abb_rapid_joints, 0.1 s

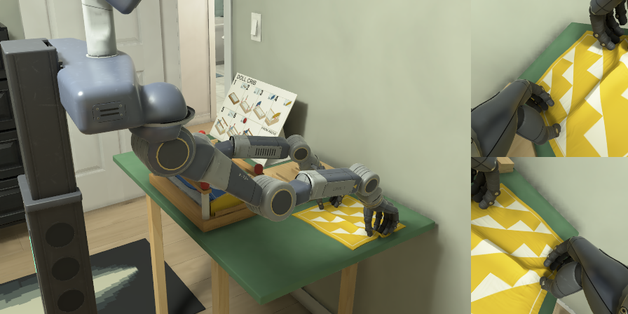R joints -1 58 -11 22 17 -44 -13, 730 -143 15, -1 0 -100, 97 23 -1, 19, tips 15 30 124, 21 63 125, 4 64 125, -12 65 122, -28 67 110. L joints -15 54 0 28 -7 -46 12, 709 44 15, 1 -1 -100, -99 11 -1, 34, tips 15 -22 124, 21 -72 125, 4 -71 125, -12 -73 122, -28 -74 109. Torso joints 551. Base. Camera -198 -1054 783, 42 82 -40, 89 -46 0
T_ROB_R: MoveAbsJ [-0.5,58.2,-10.7,22.2,17.0,-43.9,-12.7], vmax, fine, tool0;
T_ROB_R: g_MoveTo 19.2;
T_ROB_R: Set_thumb [15.0,29.6,124.2];
T_ROB_R: Set_index [20.8,63.4,125.3];
T_ROB_R: Set_middle [4.0,64.3,125.1];
T_ROB_R: Set_ring [-12.5,65.1,121.6];
T_ROB_R: Set_little [-27.7,67.2,109.6];
T_ROB_L: MoveAbsJ [-14.8,54.4,-0.3,28.5,-6.6,-45.8,11.6], vmax, fine, tool0;
T_ROB_L: g_MoveTo 34.4;
T_ROB_L: Set_thumb [14.8,-22.1,124.2];
T_ROB_L: Set_index [21.2,-71.5,125.2];
T_ROB_L: Set_middle [4.2,-71.5,125.4];
T_ROB_L: Set_ring [-12.3,-72.5,121.8];
T_ROB_L: Set_little [-27.6,-74.2,109.2];
Set_torso [551.4];
Set_base [0.0,0.0,0.0];

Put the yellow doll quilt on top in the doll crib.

T_ROB_R: MoveAbsJ [-0.6,58.5,-10.6,20.9,17.1,-43.1,-13.0], vmax, fine, tool0;
T_ROB_R: g_MoveTo 21.3;
T_ROB_R: Set_thumb [15.0,29.4,124.8];
T_ROB_R: Set_index [20.9,65.2,125.8];
T_ROB_R: Set_middle [4.0,65.1,125.7];
T_ROB_R: Set_ring [-12.6,65.0,121.7];
T_ROB_R: Set_little [-27.8,67.1,109.6];
T_ROB_L: MoveAbsJ [-14.8,54.8,-0.3,26.9,-6.6,-44.8,11.7], vmax, fine, tool0;
T_ROB_L: Set_thumb [14.9,-22.2,124.2];
T_ROB_L: Set_index [21.2,-71.6,125.2];
T_ROB_L: Set_ring [-12.2,-71.9,121.7];
T_ROB_L: Set_little [-27.6,-74.0,109.2];
